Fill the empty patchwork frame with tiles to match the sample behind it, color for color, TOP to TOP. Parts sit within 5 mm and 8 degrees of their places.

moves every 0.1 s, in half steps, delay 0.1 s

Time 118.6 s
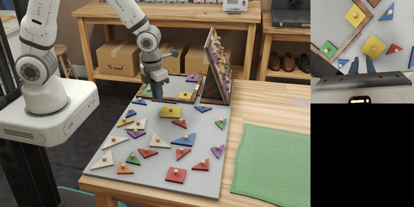C531 R497635479509599507554501416022e433505480

R499502376501500496500
R499504376501500496500
R498508380501500496500
R499510399501498496500
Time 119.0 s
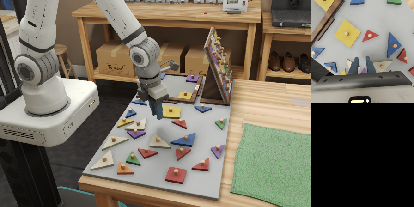C531 R497636452512599509554501416022e433506468

R501510423
R502508454
R501506478498500499500
R499508494
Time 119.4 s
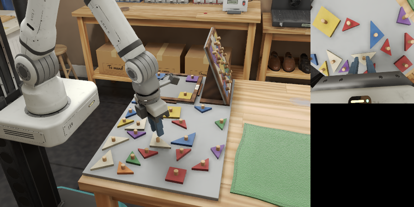C531 R497637435514599510555501416022e436509459

R498508499
R500506500
hold
hold
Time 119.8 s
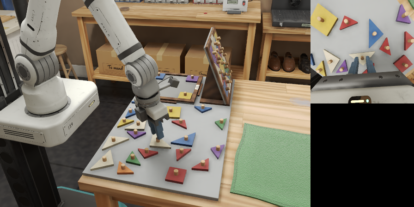C531 R497639434514599509555500416022e436510459

hold
R500510500
R500518500
R500520500
R500514500
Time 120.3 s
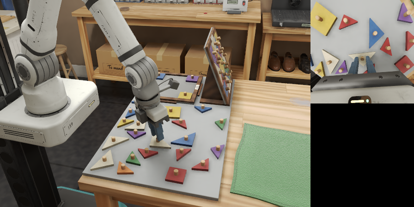C531 R497641434514599509555500416022e438511458

R500508500
hold
hold
R500498500500500500478
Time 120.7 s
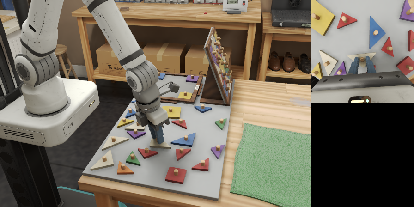C531 R497643434514599509555500416022e439512457

hold
hold
hold
hold
hold
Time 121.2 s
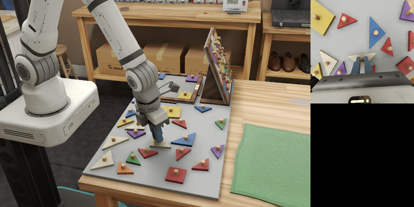C531 R497643434514599509555500416011e439512457

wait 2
R500478500
R500458500
R502450507500502500500
R507456518500506500500
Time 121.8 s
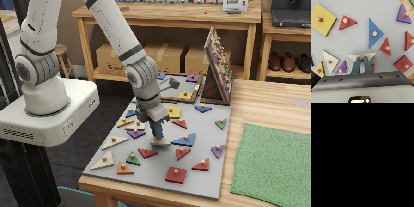C531 R497639434514599509555500416011e436510459

R519468547500514500500
R532480580500524500500
R541490604501532498500
R547496616503534500500
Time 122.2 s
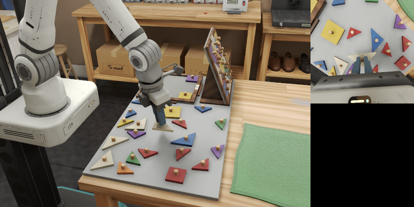C531 R501631444515599507545500411011e433507466

R549500620503536500500
R549500623501536498500
R549500623501536498500
R548500622503536500500
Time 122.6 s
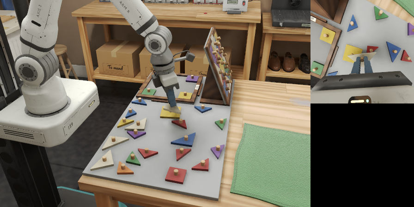C531 R511631470517599503521500402011e436507477

R551500622503538500500
R551502622501538498500
R548506622501536498500
R545510615503534500500
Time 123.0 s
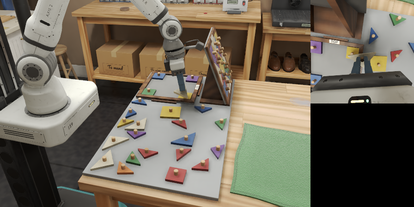C531 R521631496517598498493500400011e443510488

R539516598502528501500
R531518574500522500500
R519512545501514498500
R507508520
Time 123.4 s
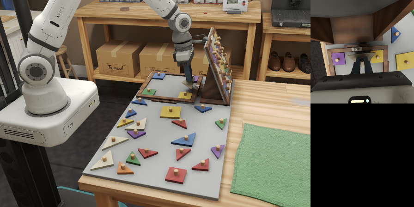C531 R529634517516599495472499404011e451516499

R502510504
R500518500
R500516500
R500508500500502500500
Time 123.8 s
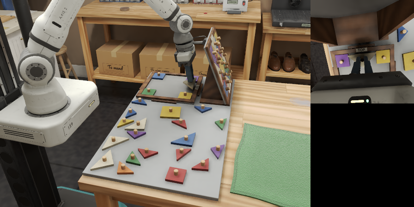C531 R530636520517598495469500405011e453518501

hold
hold
R498508499
R498518499
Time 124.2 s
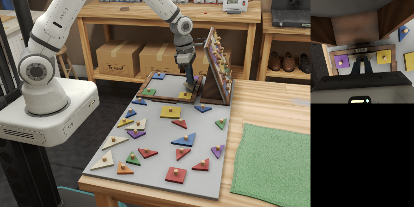C531 R530638520517598495469500405011e454519501

R501516498
R504510501
R503506500
R500504500
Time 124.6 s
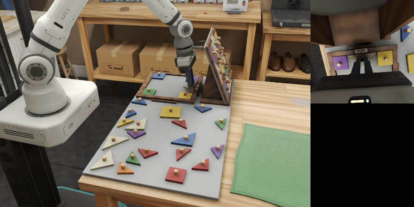C531 R530641520517598495469500405011e456520502

R500502500
hold
hold
R500500500500500500511
hold
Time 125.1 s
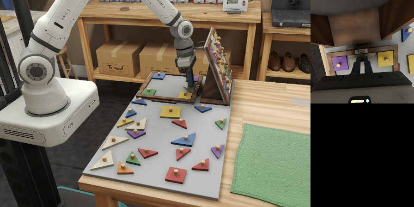C531 R531642520517598495469500405011e456520502

hold
hold
hold
R500500500
